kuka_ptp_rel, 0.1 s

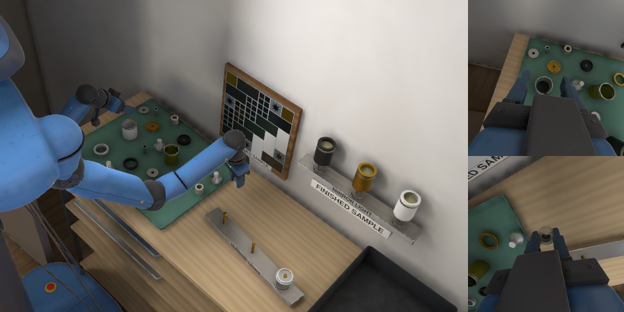R joints 14 37 77 1 -105 -1, 649 -357 89, 15 -2 -99, -22 -98 -1, 29. L joints -14 6 127 -13 -89 12, 562 149 165, 72 6 -70, 6 -100 -2, 64. Torso joints 680. Base. Camera -368 -1125 1573, 54 42 -73, 68 -73 8

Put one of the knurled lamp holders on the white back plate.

R: PTP_REL {A1 2.16, A2 -0.22, A3 0.92, A4 -0.25, A5 -0.92, A6 -0.82}
R: GRIP(18.2)
L: PTP_REL {A1 -1.68, A2 3.03, A3 -4.55, A4 0.44, A5 -2.69, A6 1.15}
L: GRIP(38.4)
